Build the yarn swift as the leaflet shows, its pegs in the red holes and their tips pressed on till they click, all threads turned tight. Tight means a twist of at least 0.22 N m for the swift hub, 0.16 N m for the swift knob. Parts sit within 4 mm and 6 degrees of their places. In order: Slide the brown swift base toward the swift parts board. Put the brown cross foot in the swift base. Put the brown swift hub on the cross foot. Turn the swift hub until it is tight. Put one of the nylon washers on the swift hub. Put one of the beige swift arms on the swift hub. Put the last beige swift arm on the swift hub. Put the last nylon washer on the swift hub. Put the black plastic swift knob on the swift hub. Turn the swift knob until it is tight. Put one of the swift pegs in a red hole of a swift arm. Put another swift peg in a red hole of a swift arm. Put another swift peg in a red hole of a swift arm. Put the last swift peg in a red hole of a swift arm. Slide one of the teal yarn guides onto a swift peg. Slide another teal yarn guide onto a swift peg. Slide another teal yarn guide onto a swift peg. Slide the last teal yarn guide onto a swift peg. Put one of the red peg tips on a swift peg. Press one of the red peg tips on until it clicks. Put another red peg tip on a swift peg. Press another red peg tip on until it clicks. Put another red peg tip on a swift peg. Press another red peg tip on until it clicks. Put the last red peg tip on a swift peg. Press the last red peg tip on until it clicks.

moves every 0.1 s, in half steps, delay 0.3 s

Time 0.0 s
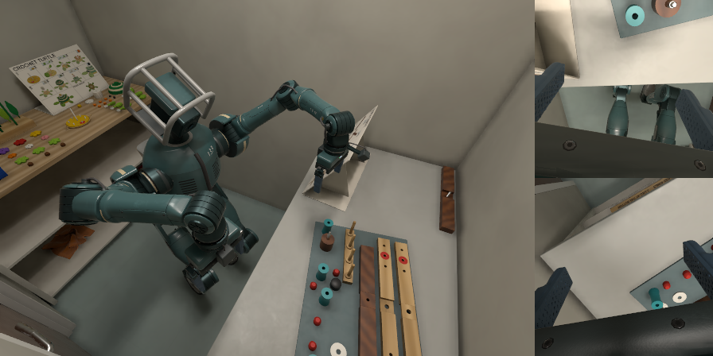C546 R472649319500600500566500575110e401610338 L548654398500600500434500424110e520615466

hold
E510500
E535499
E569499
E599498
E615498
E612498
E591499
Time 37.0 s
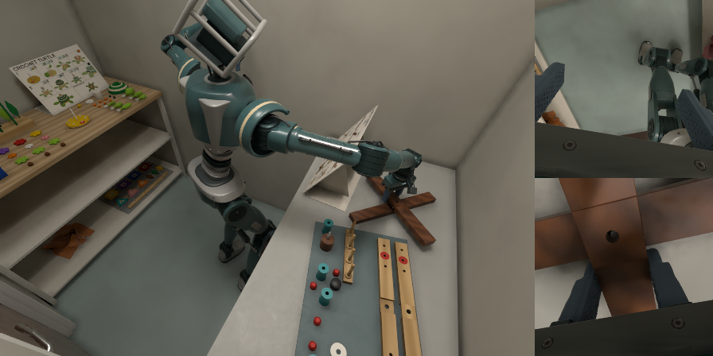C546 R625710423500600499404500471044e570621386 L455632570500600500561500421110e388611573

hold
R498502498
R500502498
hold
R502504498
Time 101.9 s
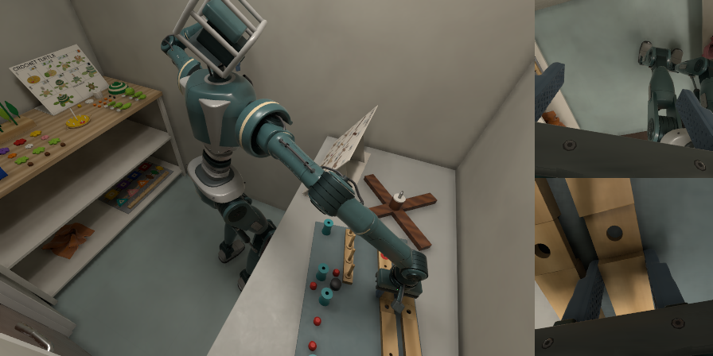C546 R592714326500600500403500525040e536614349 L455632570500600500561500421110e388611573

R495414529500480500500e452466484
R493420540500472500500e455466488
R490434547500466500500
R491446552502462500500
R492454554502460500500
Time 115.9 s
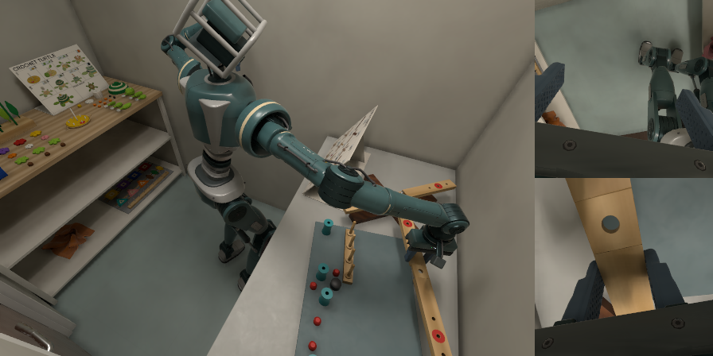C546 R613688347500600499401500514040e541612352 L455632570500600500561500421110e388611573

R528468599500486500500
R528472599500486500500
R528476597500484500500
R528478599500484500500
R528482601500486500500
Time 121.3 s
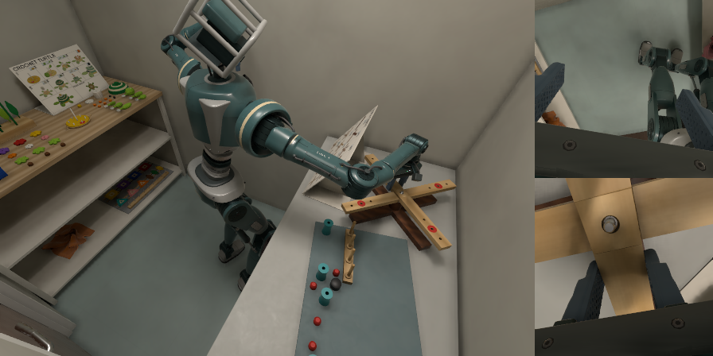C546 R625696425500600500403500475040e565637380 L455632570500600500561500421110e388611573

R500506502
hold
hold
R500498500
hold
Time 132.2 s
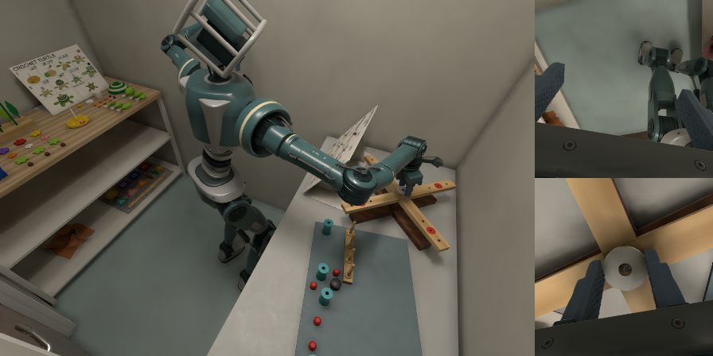C546 R630688415524597501506500400040e558628367 L455632570500600500561500421110e388611573

R500512500e500492498
Re502492502
hold
hold
hold
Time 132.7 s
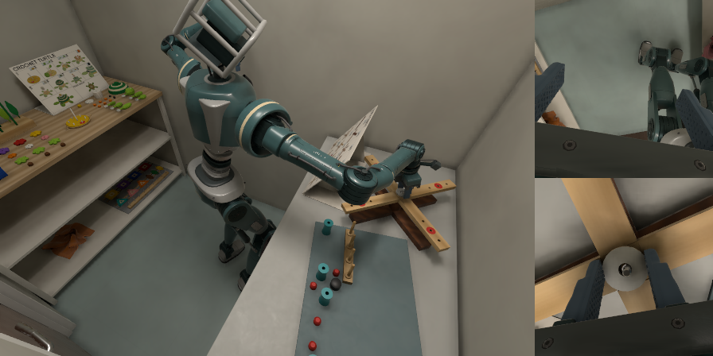C546 R630691415524597501506500400040e559628368 L455632570500600500561500421110e388611573

R500484498
R498466498
R486464499
R471476499
R461492497
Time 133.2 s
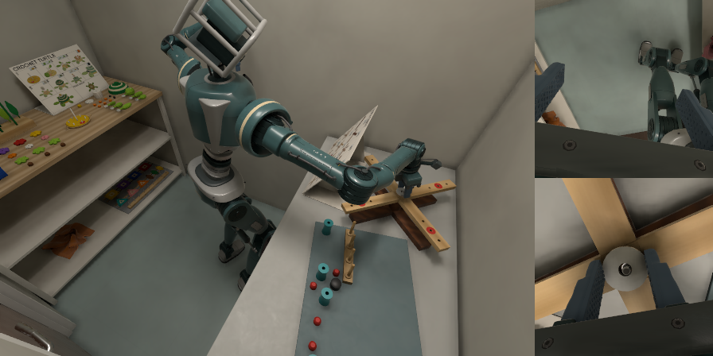C546 R630689415524597501506500400040e559627368 L455632570500600500561500421110e388611573

R461502497
R475504498
hold
R498500500
hold
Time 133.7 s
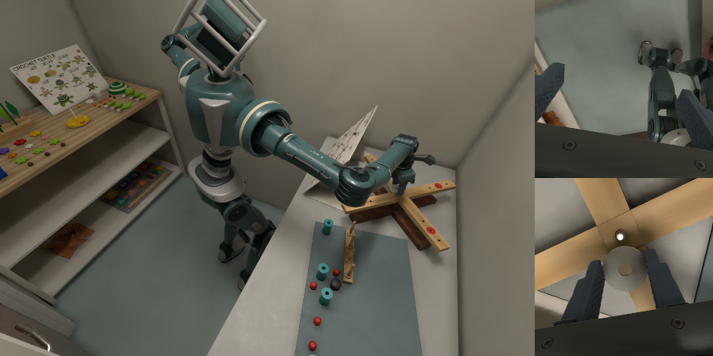C546 R621685414524597501506500400040e555623363 L455632570500600500561500421110e388611573

R504500499
R520500500
R537502501
R541506501
R535510500
R518510501
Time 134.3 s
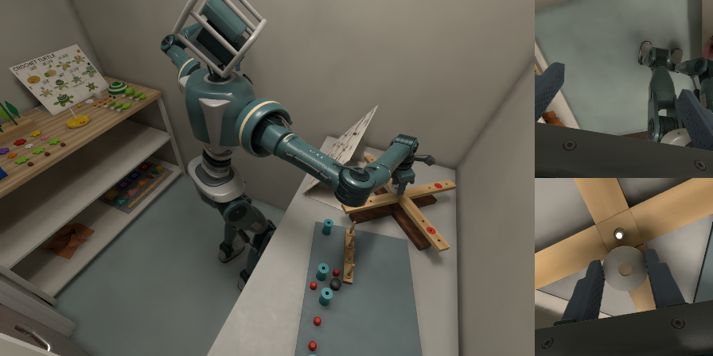C546 R623685414524597501506500400040e555624363 L455632570500600500561500421110e388611573

R506508501
R500508498
R500510498
R500512500
R500514500
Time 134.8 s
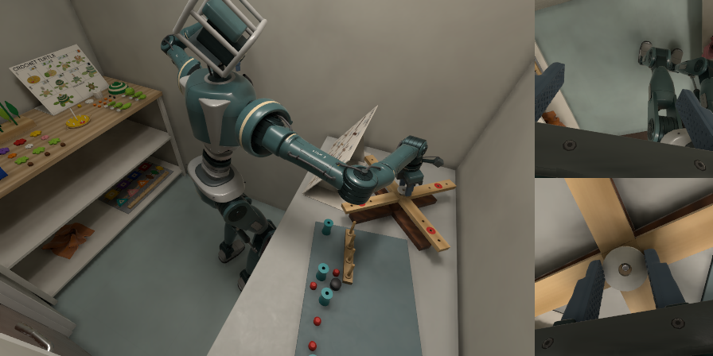C546 R630687415524597501506500400040e558627367 L455632570500600500561500421110e388611573

R500514500
R500514500
hold
hold
hold
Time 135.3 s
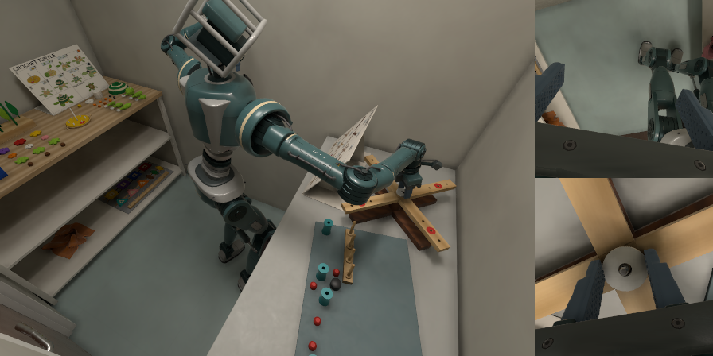C546 R630690414524597501506500400040e558627367 L455632570500600500561500421110e388611573

R500504500
R500506500500500500517
hold
hold
hold
hold
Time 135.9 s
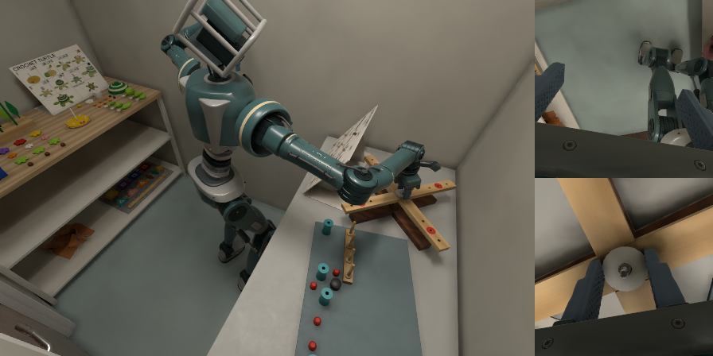C546 R630692414524597501506500400045e558628368 L455632570500600500561500421110e388611573

hold
R500478500
R498456498
R490448488500494500500
R477452476500488502486
R458454457501480504500
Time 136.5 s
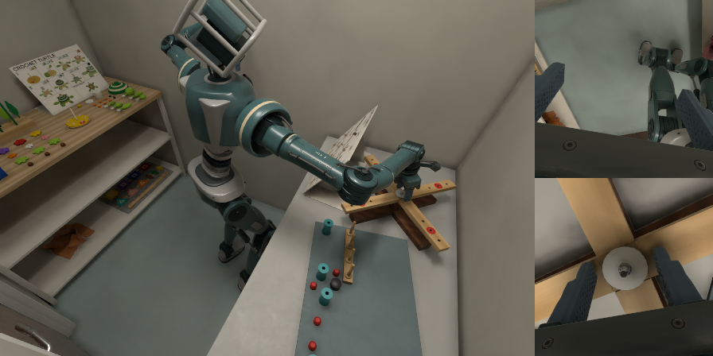C546 R630690415524597501506500400057e558627367 L455632570500600500561500421110e388611573

R442454439499470506500
R432458427499466506500
R428464426499464506500e423448447
R425470424497464507500e420456453
R425474424497464507500
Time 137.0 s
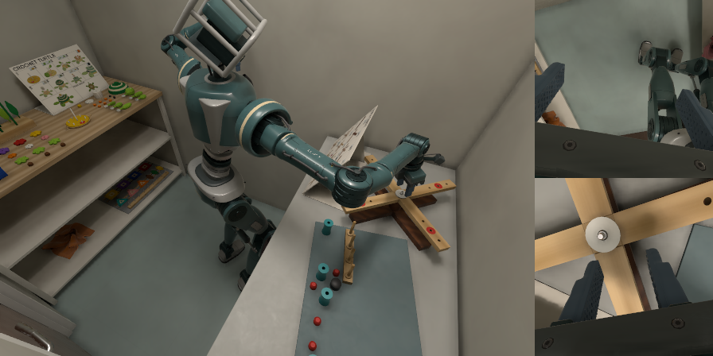C546 R621677406521598504521500402043e550619358 L455632570500600500561500421110e388611573

R425476420497464509500
R425480420497464509500
R425486422497462507500
R425490420495462505500e416482483
R425494420495462505500
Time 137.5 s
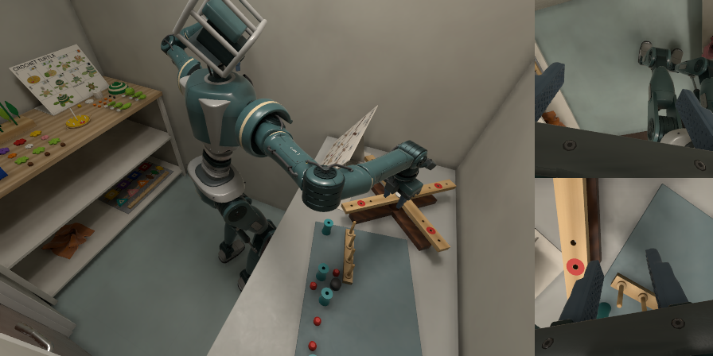C546 R601668385513599508552500415043e527606346 L455632570500600500561500421110e388611573

R425498420495462505500
R426506420495462505500
R426514420495462505500e429500499
R428526419494462503500e433508500
R431538423494464503500e442508502
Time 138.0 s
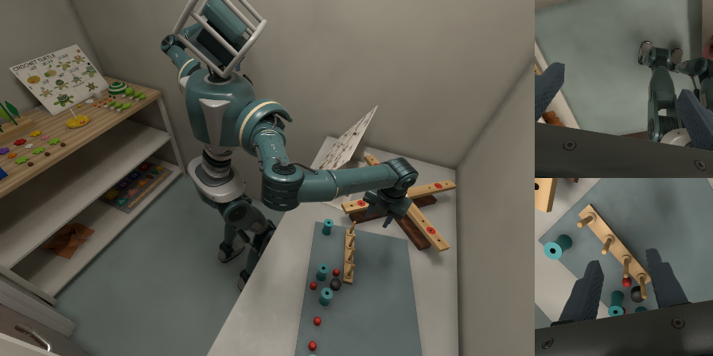C546 R580665363506600507578500438043e505600342 L455632570500600500561500421110e388611573

R437554430494468501500e450512503
R442570437494470501500e460522501
R457584451494476501500e477528498
R472590467496484501500
R485578484
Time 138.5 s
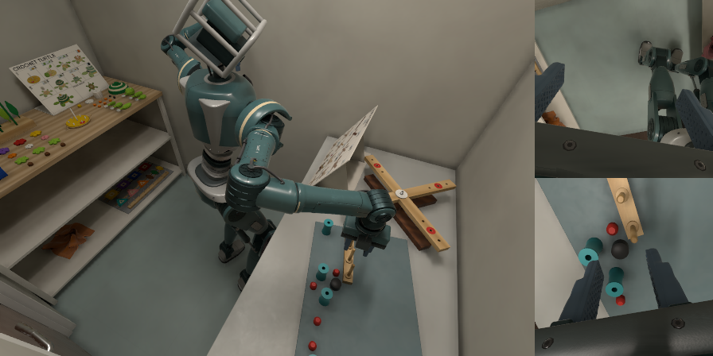C546 R561674342501600503594500467043e487602342 L455632570500600500561500421110e388611573

R493558493
R500530498
R500508500500498500500
hold
R500498500
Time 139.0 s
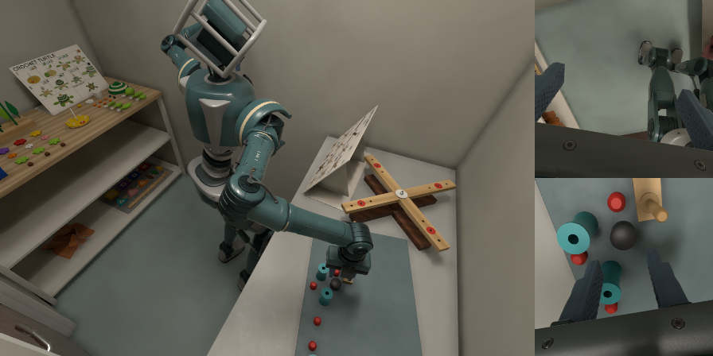C546 R553695334500600500598500480043e486609341 L455632570500600500561500421110e388611573

R500500502
R501506504500490500500
R501514504500482500500
R503522504500482500500e506516497
R502532502500488500500
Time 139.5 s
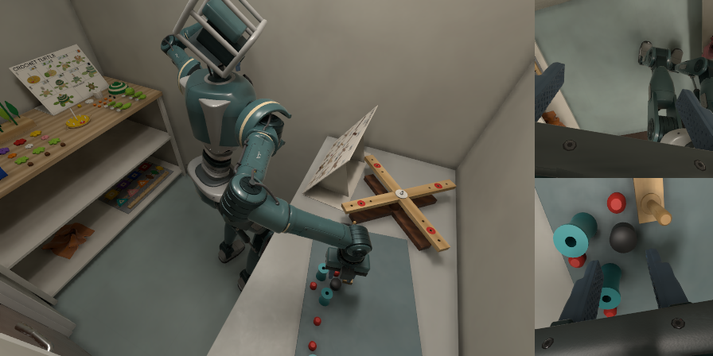C546 R553696334500600500598500481043e486609341 L455632570500600500561500421110e388611573

R500552502500494500500
R500566502
R500560502
R500542500e514520497
R500522500e506514499
